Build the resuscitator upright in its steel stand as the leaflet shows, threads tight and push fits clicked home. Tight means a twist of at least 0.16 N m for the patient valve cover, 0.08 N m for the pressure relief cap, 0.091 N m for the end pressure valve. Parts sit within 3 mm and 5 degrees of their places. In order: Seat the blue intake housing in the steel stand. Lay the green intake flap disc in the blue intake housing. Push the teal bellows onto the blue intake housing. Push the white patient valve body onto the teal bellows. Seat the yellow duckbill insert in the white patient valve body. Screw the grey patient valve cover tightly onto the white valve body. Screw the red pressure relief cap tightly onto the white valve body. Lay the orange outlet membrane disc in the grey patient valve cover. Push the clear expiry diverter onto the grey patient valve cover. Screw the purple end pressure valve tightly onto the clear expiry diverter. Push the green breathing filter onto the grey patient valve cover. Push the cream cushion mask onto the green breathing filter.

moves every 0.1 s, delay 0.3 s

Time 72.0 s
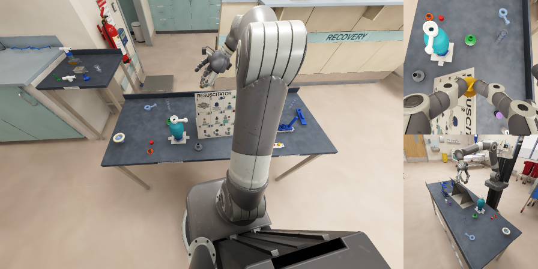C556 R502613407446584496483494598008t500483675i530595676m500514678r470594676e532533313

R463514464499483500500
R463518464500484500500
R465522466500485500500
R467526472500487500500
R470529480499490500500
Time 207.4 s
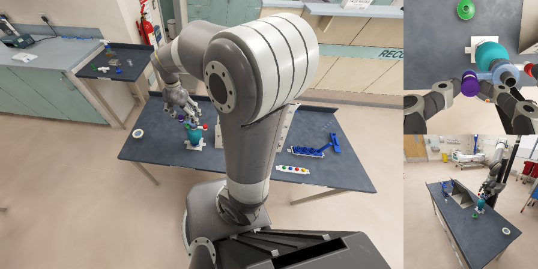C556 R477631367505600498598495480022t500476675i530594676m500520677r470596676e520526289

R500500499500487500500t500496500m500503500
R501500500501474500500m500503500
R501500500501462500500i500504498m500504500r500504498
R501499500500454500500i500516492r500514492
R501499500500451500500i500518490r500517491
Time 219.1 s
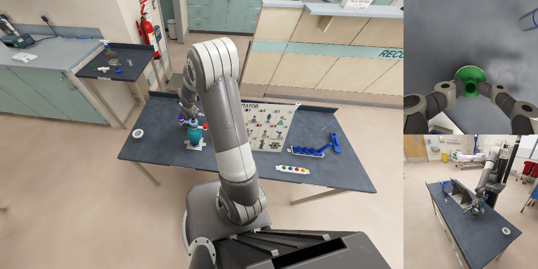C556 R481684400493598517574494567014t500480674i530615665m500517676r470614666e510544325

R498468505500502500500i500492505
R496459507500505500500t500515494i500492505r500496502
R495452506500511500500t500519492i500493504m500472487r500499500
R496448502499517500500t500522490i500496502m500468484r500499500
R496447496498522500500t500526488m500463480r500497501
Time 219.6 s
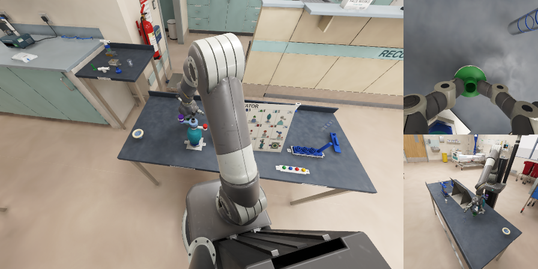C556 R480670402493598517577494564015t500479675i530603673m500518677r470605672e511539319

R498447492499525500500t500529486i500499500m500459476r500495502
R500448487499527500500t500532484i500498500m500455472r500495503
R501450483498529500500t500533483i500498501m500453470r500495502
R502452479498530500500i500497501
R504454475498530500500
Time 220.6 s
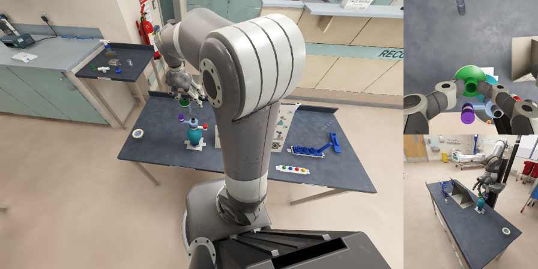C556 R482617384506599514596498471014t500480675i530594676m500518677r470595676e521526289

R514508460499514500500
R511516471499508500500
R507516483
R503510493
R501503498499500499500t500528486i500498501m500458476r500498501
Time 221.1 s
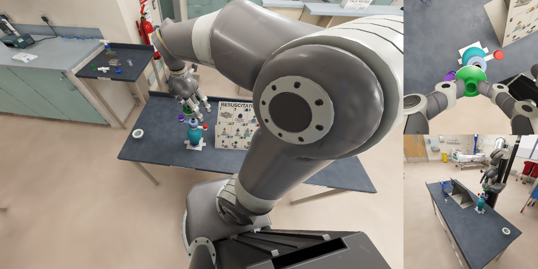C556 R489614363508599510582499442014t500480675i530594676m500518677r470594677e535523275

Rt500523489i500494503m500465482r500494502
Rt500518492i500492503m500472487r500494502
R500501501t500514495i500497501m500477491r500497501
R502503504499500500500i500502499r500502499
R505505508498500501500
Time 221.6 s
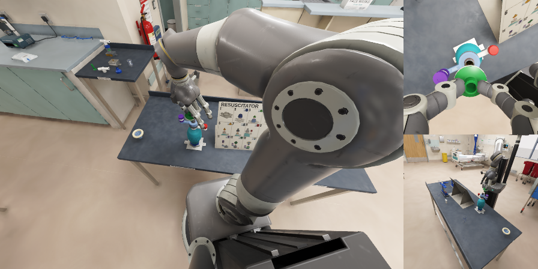C556 R490617361509599509581498442015t500480675i530589679m500518677r470590678e535523275

R507506510498500501500i500504498m500477490r500504499
R507507510498500501500
R504508506
R501509502t500514494i500502499m500478490r500501499
R500509500
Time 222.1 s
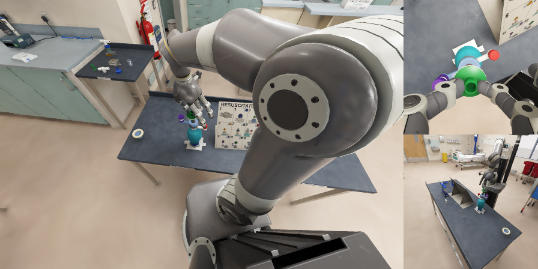C556 R492619365508599507581497442015t500480675i530592677m500518677r470593677e533523277

R500509500
R500509500
R500508500
R500505500
hold
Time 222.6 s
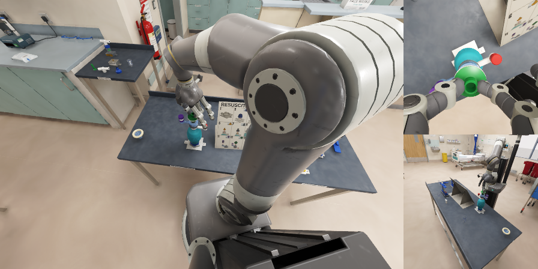C556 R492625366508599506581497442015t500480675i530594676m500518677r470594676e531523279

Rt500518492i500501500m500472487
Rt500522490m500467484
Rt500527487m500460478
R500506500t500530485m500456474
R500511500t500533482m500452469
R500515500m500452470
R500518500m500452470
R501519500
hold
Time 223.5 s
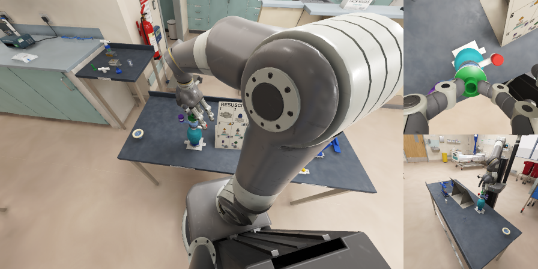C556 R492626366508599507581497442014t500480675i530595676m500518676r470594676e530523281

R501518500
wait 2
R501514500
R501509500
R501504500
R501500500t500525488m500462480
R501499500t500509497m500486495
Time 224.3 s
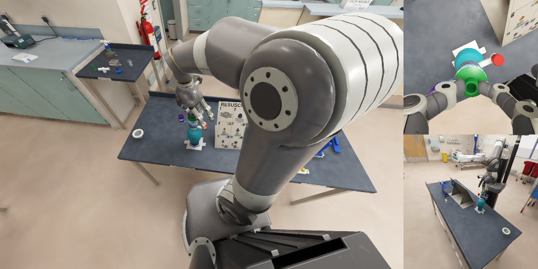C556 R492626366508600506581497442014t500481674i530595676m500518676r470594676e530523280

Rt500499500m500501500
Rt500498500m500502500
Rt500497500m500502500
Rt500496500m500503500
Rt500493500i500514493m500506500r500514493
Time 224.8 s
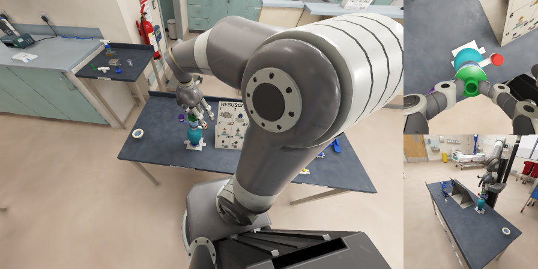C556 R492626366508599506581497442019t500479675i530595676m500521677r470594676e530523280

Rt500493501i500520489m500505501r500517491
Ri500522486m500504501r500520488
Ri500515489r500517488
Ri500510492r500513491
Ri500506495r500508494
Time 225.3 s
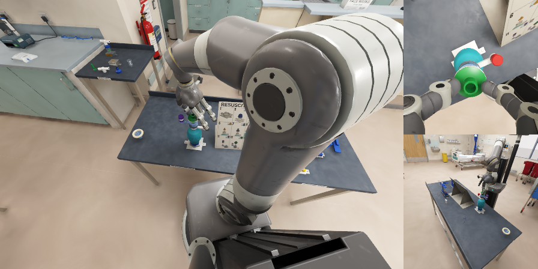C556 R492626366508599506581497442032t500471675i530613666m500526678r470610668e531523280

Ri500504497m500501500r500504497
hold
Ri500501499r500501499
R500499500
R500492500
R499484499t500495500i500503497m500504500
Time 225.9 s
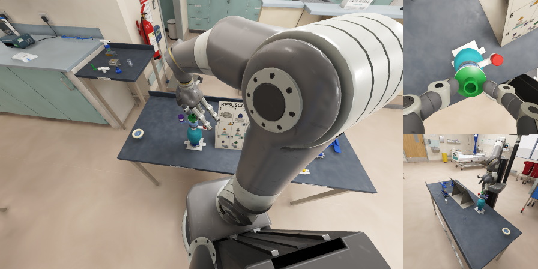C556 R492626366508599506581497442034t500470676i530625657m500528678r470624657e530523280

R498478492t500487500m500513500
R494476486t500479500m500520500
R477482491501497499500t500477500m500522500
R459491501502494498500
R449500508502492498500
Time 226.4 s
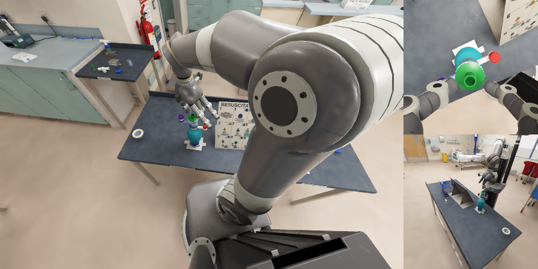C556 R492618363508599506581497442049t500463676i530622660m500536678r470623658e534523276

R449505510503491498500t500496500
R451509510505490498500
R451512509506489498500
R451514508506487498500
R452516507506487499500
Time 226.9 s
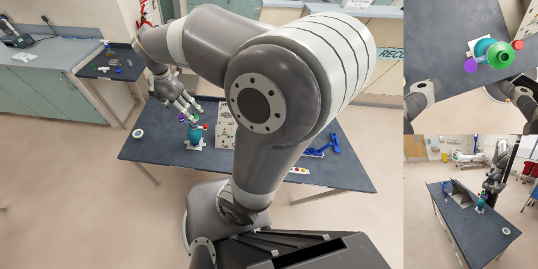C556 R468616365510599512588496453087t500444676i530622659m500554678r470623658e521525284

R453519506506487499500
R454521504507486499500
R454524503507485500500
R455525503507486500500
R458528503507487501500
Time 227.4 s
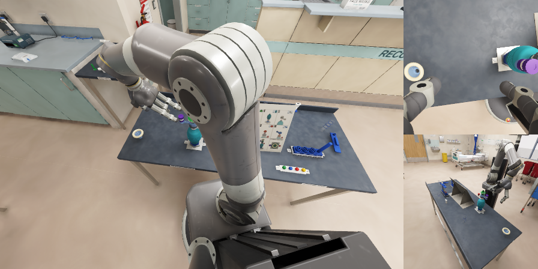C556 R442625369510596525597496475087t500444676i530622659m500554678r470623658e505530290

R459531503507487501500
R462533503507487501500
R464536503507487501500
R467539504506489502500
R470540504505490502500
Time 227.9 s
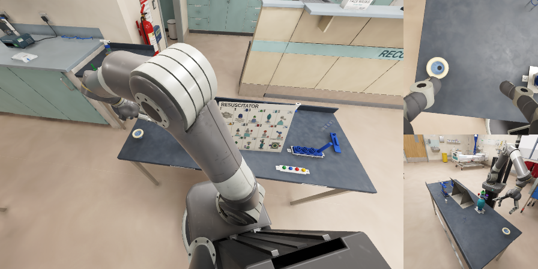C556 R418640371503592538600497500087t500444676i530622659m500554678r470623658e490538294

R476541506504492501500
R481539506503494501500
R487532506
R493522505
R498511503501499501500
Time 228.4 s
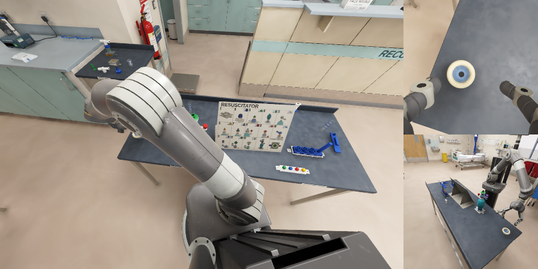C556 R402662373495589546598496517087t500444676i530622659m500554678r470623658e475549298

hold
hold
hold
R501508502
R501516503
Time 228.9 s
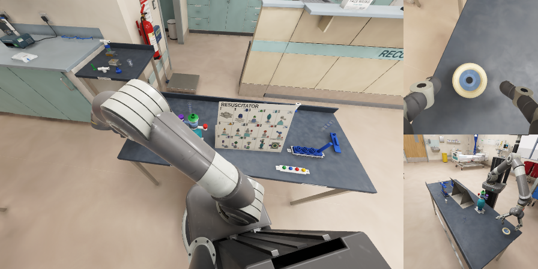C556 R398669374493588547598497520087t500444676i530622659m500554678r470623658e472553299

R501524505
R500526505t500504500i500503498m500496500
R500523504t500512500m500488500
R500516503500500501500m500488500
R500507501t500511500m500488500
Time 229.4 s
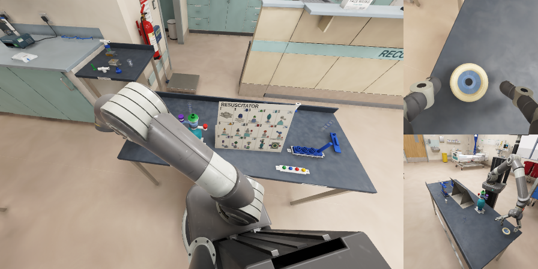C556 R399677376493588547598497520087t500444676i530622659m500554678r470623658e468557300

Rt500502500m500499500
R500500500t500509498i500498502m500485497r500499500
Rt500523494i500493506m500464489r500497503
Rt500536489i500493506m500446478r500494505
Rt500536489i500492506m500447478r500493505
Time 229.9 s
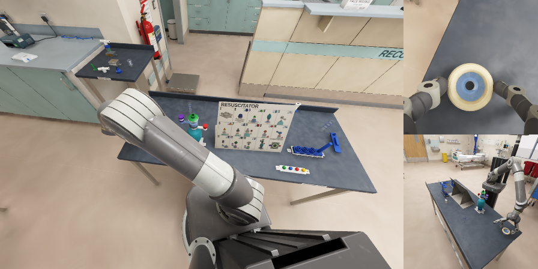C556 R398683377492588547598498520066t500454676i530624657m500543678r470623658e466560301

R501498500t500539488i500492506m500444476r500492506
R501491500i500492506m500445476r500492506
R502480500i500492505r500492505
R509468501500499500500i500492505r500495503
R517460503500497500500i500492505
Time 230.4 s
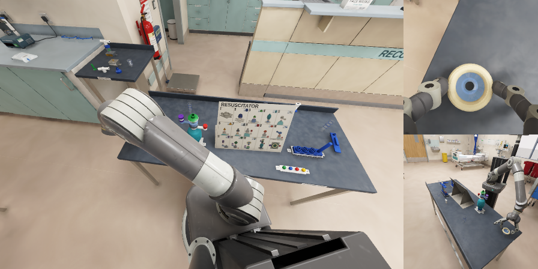C556 R398683377492588547598498520061t500456675i530615665m500540677r470614666e467559301

R526457505500493500500i500492505r500495503
R532458505500489500500i500493504
R536460505499487500500
R539461505499485499500
R539464504500483499500
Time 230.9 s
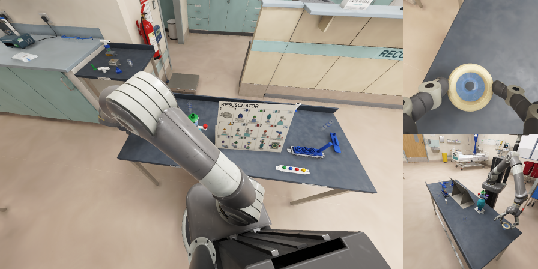C556 R407663379488588546596498527061t500456675i530601674m500540677r470604672e483544299

R539466502500483500500
R537469501499484500500
R535471501499484500500
R533474501499484500500
R532475499499484500500
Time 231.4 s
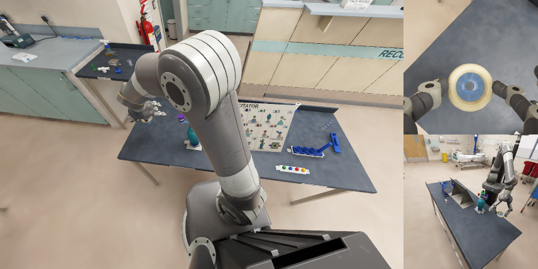C556 R428643380475588541584498555061t500456675i530598675m500540677r470602674e511530296

R531476499499485500500
R531477498499485500500
R531478497499485500500
R534476496499484500500
R537474494499483500500
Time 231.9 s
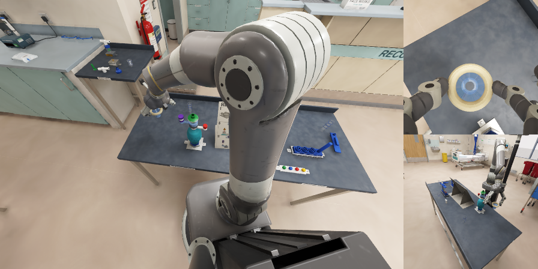C556 R444630380465588533566498575061t500456675i530598675m500540677r470602674e525525290

R541472492499483500500
R543472490499483500500
R544473488499483500500
R545475486499484500500
R545481484499486499500
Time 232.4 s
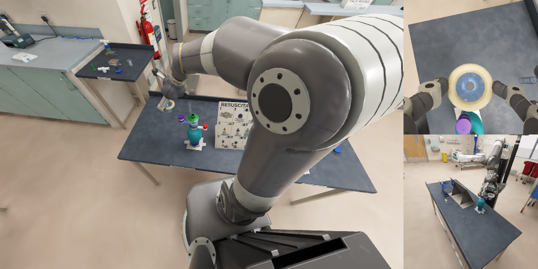C556 R466615376456588520537497593061t500456675i530598675m500540677r470602674e533523275

R544490481498489499500
R534501484498493500500
R520512491
R508514496499499499500
R503507499
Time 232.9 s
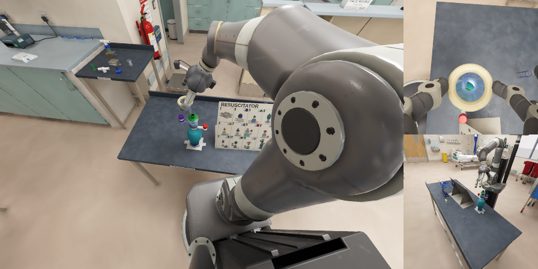C556 R488605368453588509513497599061t500456675i530598675m500540677r470602674e535523267

hold
R500500500
hold
R500503501499500500500
R500506502
